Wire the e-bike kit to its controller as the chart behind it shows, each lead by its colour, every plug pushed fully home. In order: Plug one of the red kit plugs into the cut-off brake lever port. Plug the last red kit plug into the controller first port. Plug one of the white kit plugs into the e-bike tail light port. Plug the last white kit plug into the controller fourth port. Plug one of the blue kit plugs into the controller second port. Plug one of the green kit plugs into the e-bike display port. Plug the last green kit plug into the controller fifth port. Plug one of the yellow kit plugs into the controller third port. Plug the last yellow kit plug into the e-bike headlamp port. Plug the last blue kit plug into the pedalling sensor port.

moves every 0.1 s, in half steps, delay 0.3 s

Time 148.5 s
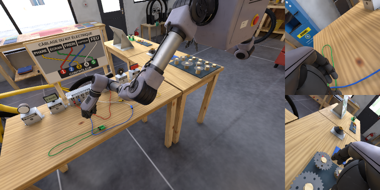C539 R606615546498600498443501582096t515488623i526605624m505606625r484606622l460602603e670598473 L414644386499600502576499565022t514472625i522434625m505434625r489460566l473462560e495579352

hold
hold
hold
hold
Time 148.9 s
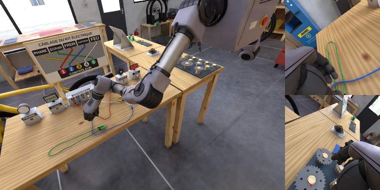C539 R609615542498600498443500582096t515488623i526605624m505606625r484606622l460602603e675598468 L418644383499600502576499565022t514472625i522434625m505434625r489460566l473462560e500578346

hold
L496500505500512500500
L490500509500526500500
L485500511500540500500
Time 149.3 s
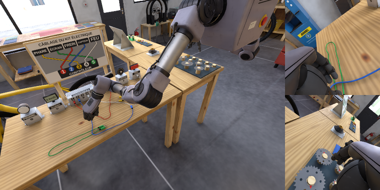C539 R609615543498600498443500582096t515488623i526605624m505606625r484606622l460602603e675598468 L417644383499600502576499565022t514472625i522434625m505434625r489460566l473462560e500579347

L483500515500550500500
L483500515500554500500
L484500513502554501500
L486502509502554501500
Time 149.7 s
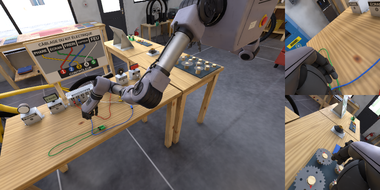C539 R609615542498600498443500582096t515488623i526605624m505606625r484606622l460602603e675598468 L415644385500600501589499545022t514472625i522434625m505434625r489460566l473462560e500576345

L489502506502554501500
L490504503502556501500
L492504499500554500500
L495506496501552498500
